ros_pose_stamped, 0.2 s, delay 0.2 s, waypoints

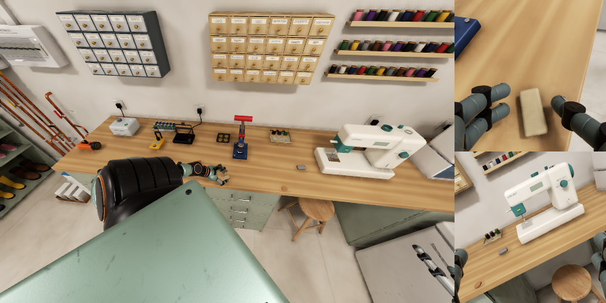R 626 -260 1170, 78 61 -15, 52 -77 -38, 126, tips 0 -75 146, 12 74 147, -12 74 147. L 410 477 949, 70 -16 -70, -41 -89 -20, 42, tips 0 30 145, 12 -28 147, -12 -29 147. Camera 102 64 1707, 42 54 -73, 79 -62 0
right_pose: {position: {x: 0.6263, y: -0.2602, z: 1.1704}, orientation: {x: -0.751, y: -0.102, z: -0.565, w: 0.327}}
right_gripper: {position: 0.1261}
right_thumb: {thumb_x: 0.0000, thumb_y: -0.0749, thumb_z: 0.1456}
right_index: {index_x: 0.0115, index_y: 0.0736, index_z: 0.1467}
right_middle: {middle_x: -0.0115, middle_y: 0.0736, middle_z: 0.1467}
left_pose: {position: {x: 0.4102, y: 0.4771, z: 0.9486}, orientation: {x: -0.891, y: 0.233, z: -0.390, w: 0.012}}
left_gripper: {position: 0.0418}
left_thumb: {thumb_x: 0.0000, thumb_y: 0.0303, thumb_z: 0.1455}
left_index: {index_x: 0.0115, index_y: -0.0285, index_z: 0.1469}
left_middle: {middle_x: -0.0115, middle_y: -0.0289, middle_z: 0.1467}

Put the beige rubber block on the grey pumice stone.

right_pose: {position: {x: 0.6269, y: -0.2601, z: 1.1705}, orientation: {x: -0.750, y: -0.102, z: -0.565, w: 0.327}}
left_pose: {position: {x: 0.4102, y: 0.4771, z: 0.9286}, orientation: {x: -0.890, y: 0.235, z: -0.391, w: 0.013}}
left_thumb: {thumb_x: 0.0000, thumb_y: 0.0304, thumb_z: 0.1455}
left_index: {index_x: 0.0115, index_y: -0.0286, index_z: 0.1469}
left_middle: {middle_x: -0.0115, middle_y: -0.0286, middle_z: 0.1466}
